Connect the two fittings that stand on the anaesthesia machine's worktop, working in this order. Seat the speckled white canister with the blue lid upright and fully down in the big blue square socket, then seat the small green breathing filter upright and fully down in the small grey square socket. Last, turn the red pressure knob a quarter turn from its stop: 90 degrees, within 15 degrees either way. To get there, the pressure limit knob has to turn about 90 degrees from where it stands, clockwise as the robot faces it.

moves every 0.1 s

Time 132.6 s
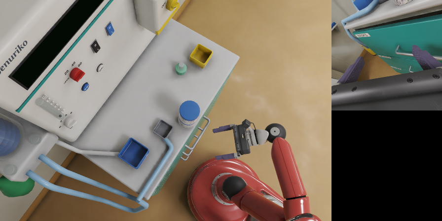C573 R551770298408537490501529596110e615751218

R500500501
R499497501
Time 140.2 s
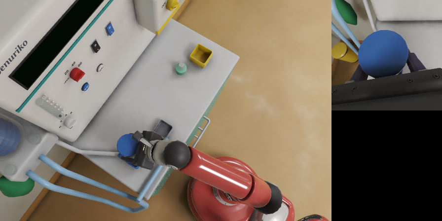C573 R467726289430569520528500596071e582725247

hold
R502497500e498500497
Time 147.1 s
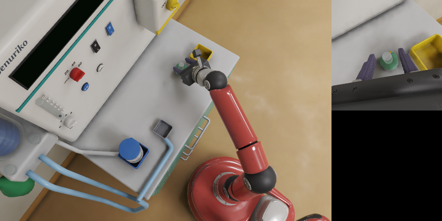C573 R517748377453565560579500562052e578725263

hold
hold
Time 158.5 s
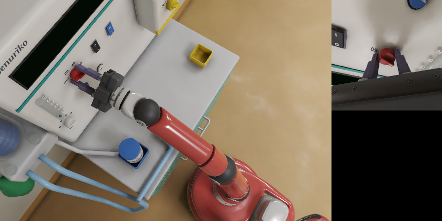C573 R437673334413488547455557432035e549731270

R501499500485500510500
R501499500484500510500
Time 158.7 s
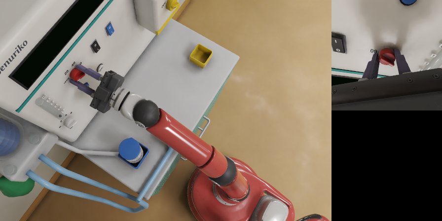C573 R437673334414486549451546426035e549731269

R502499500484500511500
R502499500485500511500
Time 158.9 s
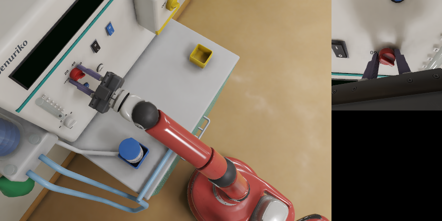C573 R437673334415485550448532421035e549731268

R502499501485500510500
R502499501484500510500
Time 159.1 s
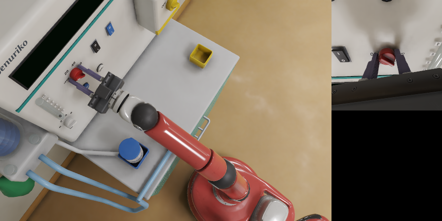C573 R437673334416484552446519418035e548731266

R502499501484500510500
R502499501485501510500
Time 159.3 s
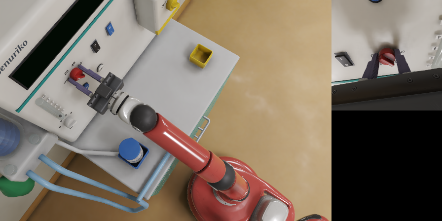C573 R437673334417484554445505417035e548731265

R502499501485501509500
R502499501485501510500
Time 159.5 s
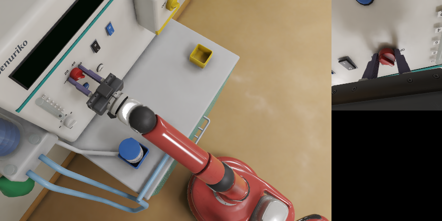C573 R437673334418484556445491417035e547731264

R502499501485501510500
R502499501484501510500
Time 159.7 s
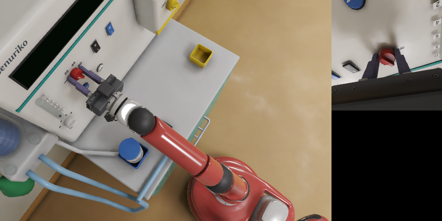C573 R437673334420484557446477419035e546732263

R502499501484500510500
R502499501485500509500
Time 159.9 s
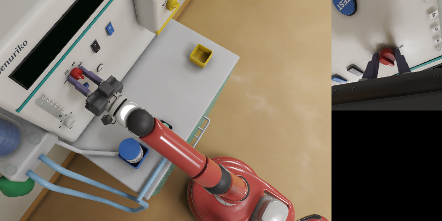C573 R437673334421485559449463422035e544732262

R502499501485501509500
R502499501485501510500
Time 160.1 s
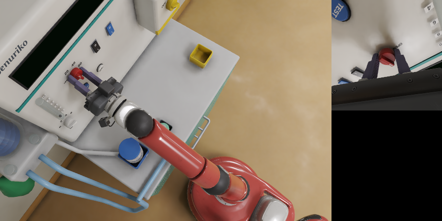C573 R437673334422486561452452427035e543733261

R502499501487501508500
R502499501490500506500
